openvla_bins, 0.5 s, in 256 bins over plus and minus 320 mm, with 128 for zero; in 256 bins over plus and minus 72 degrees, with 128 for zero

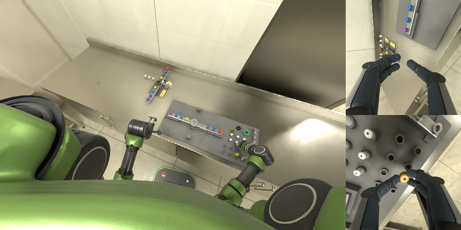R 436 262 852, 2 53 85, 21 82 -53, 12, tips 0 -15 144, 12 14 146, -12 14 147. L -124 47 803, 19 -35 92, -16 91 38, 13, tips 0 16 145, 12 -14 146, -12 -14 146. Base. Camera 941, 0 -48 -88

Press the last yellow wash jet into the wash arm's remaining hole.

90 90 139 128 126 125 0 128 129 128 128 127 128 128 127 128 128 128 128 128 128 128 27 128 128 128 128 128 128 128 128 128 128 128 128
